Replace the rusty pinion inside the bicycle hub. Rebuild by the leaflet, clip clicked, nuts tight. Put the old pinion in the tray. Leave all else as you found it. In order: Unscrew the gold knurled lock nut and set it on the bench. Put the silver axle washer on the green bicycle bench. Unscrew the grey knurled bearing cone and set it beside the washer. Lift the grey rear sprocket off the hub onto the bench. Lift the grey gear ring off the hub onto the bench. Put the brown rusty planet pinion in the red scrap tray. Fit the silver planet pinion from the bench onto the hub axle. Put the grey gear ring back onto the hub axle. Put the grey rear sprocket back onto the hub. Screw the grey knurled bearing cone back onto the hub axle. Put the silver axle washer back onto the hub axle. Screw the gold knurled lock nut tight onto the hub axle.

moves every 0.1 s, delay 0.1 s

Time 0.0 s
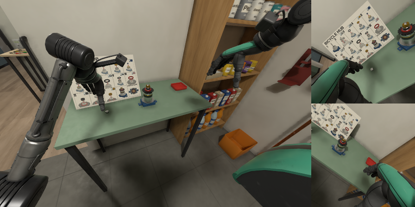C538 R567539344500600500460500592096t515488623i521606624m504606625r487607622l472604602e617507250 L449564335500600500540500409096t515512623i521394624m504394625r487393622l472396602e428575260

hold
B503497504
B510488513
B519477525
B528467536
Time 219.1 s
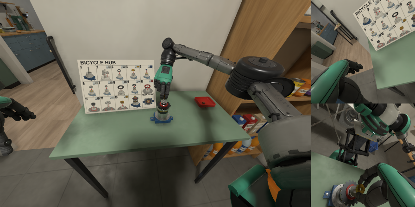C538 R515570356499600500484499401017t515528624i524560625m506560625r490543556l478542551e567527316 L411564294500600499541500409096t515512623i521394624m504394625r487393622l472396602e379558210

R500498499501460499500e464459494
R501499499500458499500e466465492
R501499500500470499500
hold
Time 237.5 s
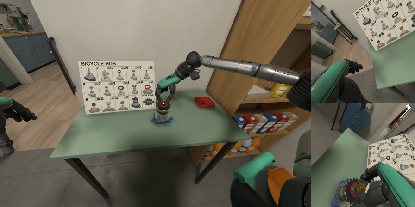C538 R515577357501600500401501514017t515531624i524562625m506563626r490541556l478541551e598524300 L411564294500600499540499409096t515512623i521394624m504394625r487393622l472396602e379558210

R500501500501546500500
R500501500501546500500e507506494
R500501500500548500500e501509502
R500501500500551500500
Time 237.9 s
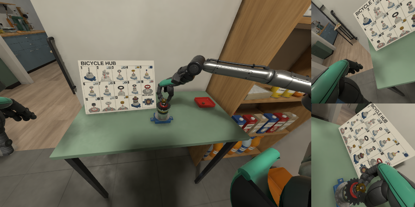C538 R515576356500600500430500571017t515531624i524562625m506563626r490543556l478542551e604525294 L411564294500600500541500409096t515512623i521394624m504394625r487393622l472396602e379558210

R500501500500555500500
R500501500500557499500
R500501500500559499500
R500501500500560499500
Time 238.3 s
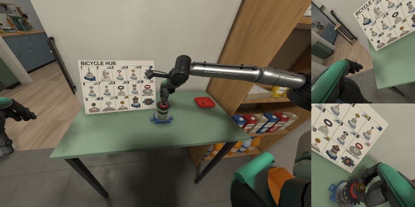C538 R515577356500600500498500600017t515531624i524562625m506563626r490543556l478542551e598524300 L411564294500600500541500409096t515512623i521394624m504394625r487393622l472396602e379558210

R500501500500560499500e449478525
R501501500499559499500
R501501500499559499500e448489518
R501501499499560499500e450492514
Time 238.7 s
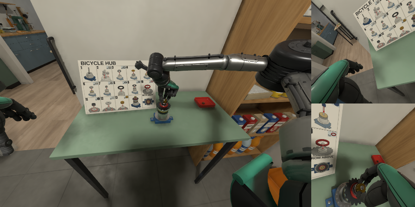C538 R515577357499600501573500569017t515531624i524562625m506563625r490543556l478542551e579516310 L411564294500600500541500409096t515512623i521394624m504394625r487393622l472396602e380558210

R501501499499560499500e453488508
R501501499499559499500e458489504
R501501499499557500500e465495503
R500500499499540500500
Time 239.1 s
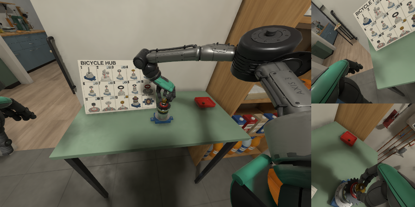C538 R515576357500600501599500483017t515530624i524562625m506562625r490543556l478542551e557512314 L411564294500600500541500409096t515512623i521394624m504394625r487393622l472396602e380558210

R500500499499519500500
hold
R500500498500500500500
hold
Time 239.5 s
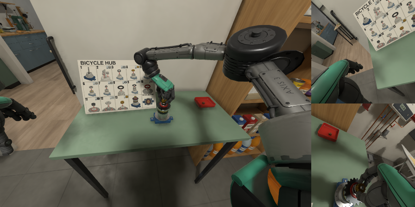C538 R515576357501600500594499466017t515530624i524562625m506562625r490543556l478542551e555512315 L411564294500600499540500409096t515512623i521394624m504394625r487393622l472396602e379558210

hold
R500500499500498501500t500513496i499494498m500494498
R501500499500496501500t500502500i500499500m500499500
R500500498500490500500t500499500i500501500m500501500
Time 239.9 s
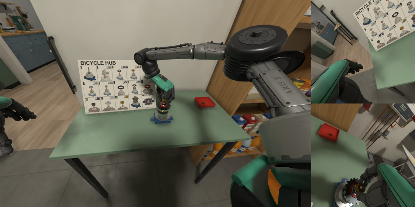C538 R515576357500600500595500468017t516530624i524562625m506562625r490543556l478542551e555512315 L411564294500600499541500409096t515512623i521394624m504394625r487393622l472396602e379558210

R500501499500482500500t500499500i500502500m500502500
R500501499500466500500t499499500i500502500m500503500e513490495
R500500500500451500500t499498500i500502500
R500500500500443500500t499497500i500503500m500505501
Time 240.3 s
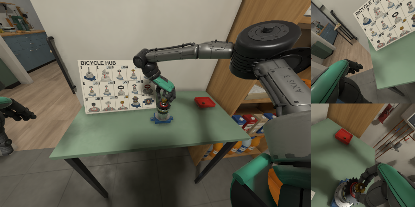C538 R515577356500600500600500502022t516527625i524565625m505564625r490543556l478542551e558510314 L411564294500600500541500409096t515512623i521394624m504394625r487393622l472396602e380558210

R500500500500441500500m500504500r500500501l500499501e539493488
R500499499500441500500t500499500i500501500r500498504l500498503
R500499499500441500500m501500500r500499503l501498505e553513485
R500500499500441500500r500498506l501499503e557531485
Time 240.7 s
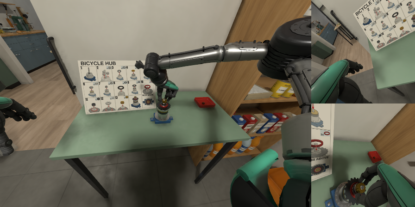C538 R515577356500600500566500575028t515525625i524567625m506568625r490541558l478541553e573508309 L411564294500600500540500409096t515512623i521394624m504394625r487393622l472396602e379558210

R501499500500441500500t500501499l501498503
R502499501500441501500r500500504l501498503
R501499501500442501500r500500502
R501500500500445501500r500500502
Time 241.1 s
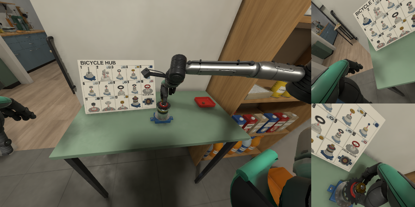C538 R515577356501600500488501599027t515526624i524567625m506568626r490540564l479538557e595519301 L411564294500600500540500409096t515512623i521394624m504394625r487393622l472396602e379558210

R501499500500449501500r500500502l500501501e519514484
R501500501499451501500
R501499502499452501500l500501501
R501500502499453501500
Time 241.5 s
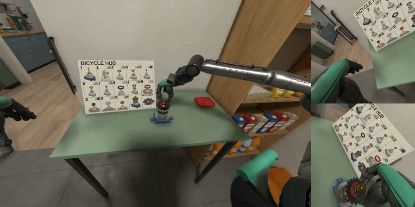C538 R515577356502600500425501566027t515526624i524567625m506568626r490540566l479539559e604526295 L411564294500600500541500409096t515512623i521394624m504394625r487393622l472396602e379558210

R501499502499451502500e490508513
R501499501499449501500
R500500500498446501500
R499498501498443501500
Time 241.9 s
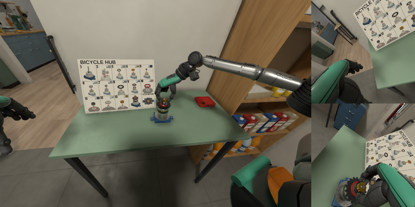C538 R516576356501600501400501503027t515526624i524567625m506568626r490540566l479539559e600528299 L411563294500600500541500409096t515512623i521394624m504394625r487393622l472396602e379558210

R499499500498441501500
R499500500499441500500
R499500500499441500500e445496526
R499499500499441499500
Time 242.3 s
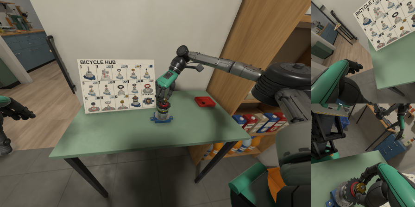C538 R516576356500600501430501429027t515526624i524567625m506568626r490540566l479539559e584528310 L411563294500600500541500409096t515512623i521394624m504394625r487393622l472396602e379558210

R499498500499445499500e448493515
R499499500499450499500
R499499500499452499500e461484504
R500500499499451499500e463470499
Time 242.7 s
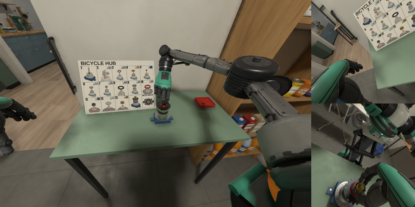C538 R515577357499600500506500400027t515526624i524567625m506568626r490540566l479539559e561525317 L411564294500600499541500409096t515512623i521394624m504394625r487393622l472396602e379558210

R500498500500452498500e468467495 Le500500500
R500496500500468499500
hold
R501499500500498499500
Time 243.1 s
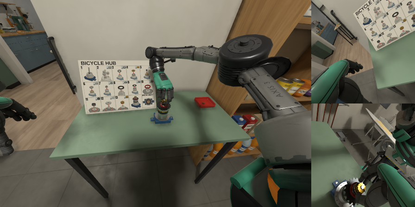C538 R516576357500600500549500413027t515526624i524567625m506568626r490540566l479539559e553517317 L411564294500600500541500409096t515512623i521394624m504394625r487393622l472396602e380558210

hold
Rt500501501i500497500m500497500
R500500499t500504501i500495500m500494500
R500501499500501500500t500504500i500495500
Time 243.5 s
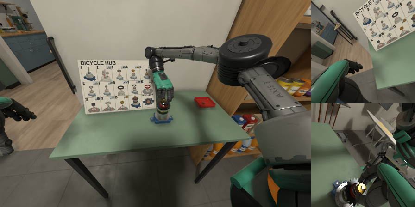C538 R516576357501600500550500413025t515526625i524566625m506566626r490540566l479539559e553517316 L411564294500600499541500409096t515512623i521394624m504394625r487393622l472396602e379558210

Rt500506500i500495500m500494500
R500501500500502500500t500501500i500495500m500500499
R500501500500503500500t500507498i499498499m500497498
R500501500500504500500t501515495i499495498m499493497r500500498l500500498
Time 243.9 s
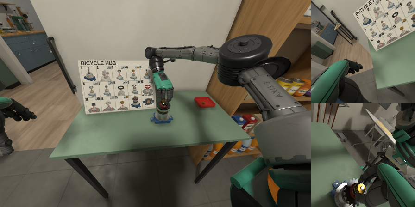C538 R516577357501600500547500412020t515527625i524561626m507563625r490540566l479539559e553517316 L411564294500600500541500409096t515512623i521394624m504394625r487393622l472396602e379558210

R500500500500509501500t502521493i498493497m499490496r500500497l501500497
R500500500500517500500t502516495i499494498m499492497r500500497e504501499
R500500500500534500500r500500497l501501498
R500501499500549500500i499493498r500500497l501501498
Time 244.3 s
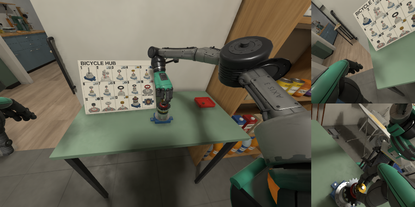C538 R516577357501600500531500405018t515529624i524561625m506563625r490540563l479539556e554518316 L411564294500600500541500409096t515512623i521394624m504394625r487393622l472396602e379558210

R501501500500557501500t501516495m500492497l500500498e541510497
R501501500500558500500t501517495i498492497m500492497r500500497l500500498e550512492
R501501500501559500500t501520494i498491497m500491497l500500498
R500500500501560500500t502522493m500489496r500501497l500501498
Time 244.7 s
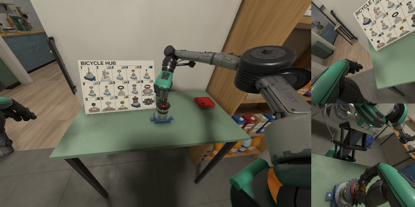C538 R516577357501600500455500411018t515529624i524561625m506563625r490540559l479540554e568521315 L411564294500600500541500409096t515512623i521394624m504394625r487393622l472396602e379558210

R500500500501560501500l500501498
R501500500501559501500r500501498
R501501500501559500500r500501499l500501499
R501501500501558500500e539503470
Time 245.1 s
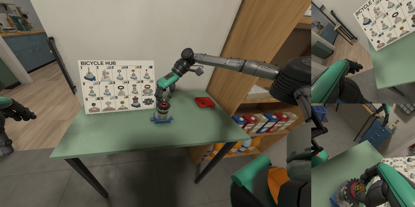C538 R516577356501600500404501474017t515530624i524561625m507563625r490541557l478541551e590523306 L411564294500600500540500409096t515512623i521394624m504394625r487393622l472396602e379558210

R501501501501554500500
R501501501501549500500t503520493m499489496r499501499
R501501500501546500500
R501501500501546500500e508509494
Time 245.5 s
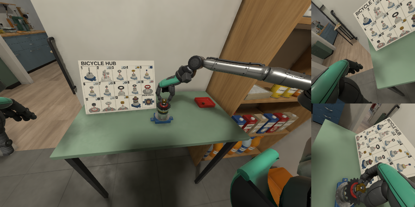C538 R515577356500600499411501545017t515530624i524561625m506563625r490542556l478542551e602524296 L411564294500600500541500409096t515512623i521394624m504394625r487393622l472396602e380558210

R501501500501548500500e502511501
R501501500501551499500
R501501500500554499500
R501501500500557499500
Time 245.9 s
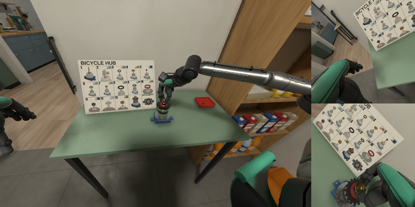C538 R515577356499600500459500591017t516530624i524561625m506564625r489542556l478542551e603526295 L411564294500600500541500409096t515512623i521394624m504394625r487393622l472396602e380558210

R501501500500559499500t502520493i498490496r500501500
R501501500500560499500
R501501499500560499500e447479526
R501501499499559499500
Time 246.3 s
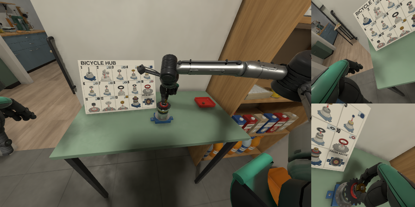C538 R515577356499600500539500592017t516530624i524561625m506563625r490543556l478542551e590520305 L411564294500600499541500409096t515512623i521394624m504394625r487393622l472396602e380558210

R502501499499559499500e448489518
R502501498499559499500e452491513
R501501498499559499500e454489508
R501501498499559500500e460492505
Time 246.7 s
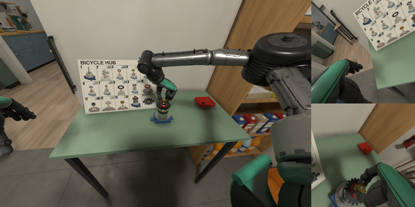C538 R515577356500600500594500533017t516530624i524561625m506563625r490543556l478542551e569514313 L411564294500600499541499409096t515512623i521394624m504394625r487393622l472396602e380558210

R501501498500558500500t500521493e465495503
R501500498500540500500
R500500498500518500500
hold
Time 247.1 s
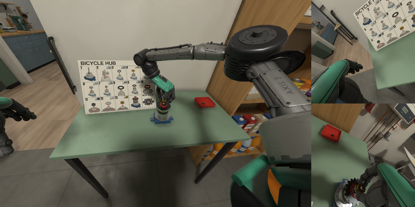C538 R516577357501600500595499468017t516529624i523561625m506562625r490543556l478542551e555512314 L411564294500600499541499409096t515512623i521394624m504394625r487393622l472396602e380558210

hold
hold
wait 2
R500500499500499501500t499511497i499495499m500496499
R500500499500497501500t500499500i500499500m500499500
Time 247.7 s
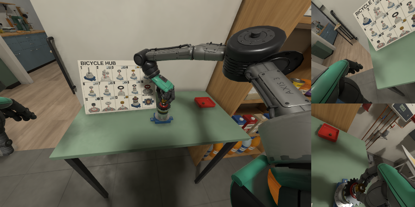C538 R515577356501600500594499467017t516529624i524561625m506562624r490543556l478542551e555513315 L411564294500600499541499409096t515512623i521394624m504394625r487393622l472396602e379558210

R500500499500490501500i500501500m500501500
R500500499500481501500t500499500i500502500m500502500
R500500500500465501500t500499500i500502500m500503500
R500500500500451501500t500498500i500502500m500504501e524488492
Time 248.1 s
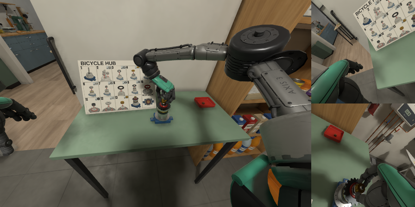C538 R515577356501600500598499479021t517527625i524563625m506562624r490543556l478542551e557512314 L411564294500600500541500409096t515512623i521394624m504394625r487393622l472396602e379558210

R500499500500443500500m500502500
R500499499500441500500m500501500e538491487
R500499499500441500500t499500500i500501500m500501500r500499502l500499501
R500500499500441500500i500502500m500502500r500498506l501498505e553515486
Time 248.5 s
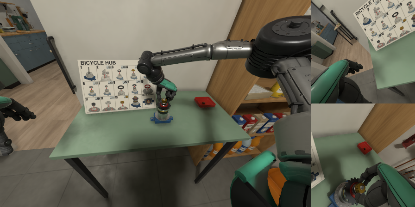C538 R515577356500600500586500551025t517525625i524565625m506566625r490543556l478542551e569508310 L411564294500600500540500409096t515512623i521394624m504394625r487393622l472396602e380558210

R500500499500441500500e558531485
R500500500500441501500r500499504
R501500501500441501500l500500502
R501499501500442501500r500500502
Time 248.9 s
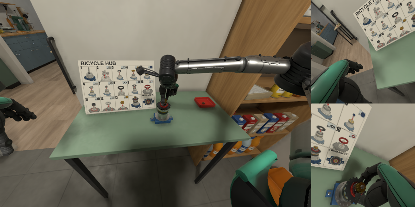C538 R515577356501600499519500598027t516525625i524567625m506567625r490541562l479540556e590517304 L411564294500600500540500409096t515512623i521394624m504394625r487393622l472396602e379558210

R501499501500445501500t499500500r500500502l500500502
R501499501500448501500r500500502
R502500501500451501500l500500502e512510489
R501500501499453501500r500499501
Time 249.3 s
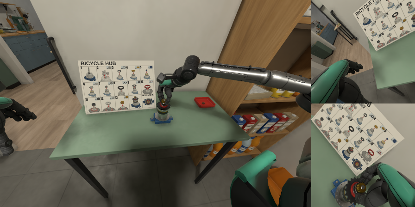C538 R515577356502600500444501583027t515525625i524567625m506568625r490541564l478540558e603526296 L411564294500600500541500409096t515512623i521394624m504394625r487393622l472396602e379558210

R501499501499453501500m500500501r500499501l501500501
R500499501499451501500e489506513
R501499501499449501500 Le500500499
R500500501498446501500e472504525 Le500498499
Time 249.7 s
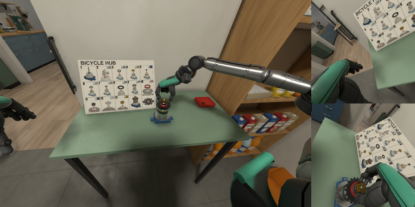C538 R516577356502600501405501530027t515525625i524567625m506568626r490540566l479540559e602527297 L411563294500600500541500409096t515512623i521394624m504394625r487393622l472396602e379558210

R499498502498443501500
R500502500498441500500
R499499501499441501500e449498530
R499500500499441500500
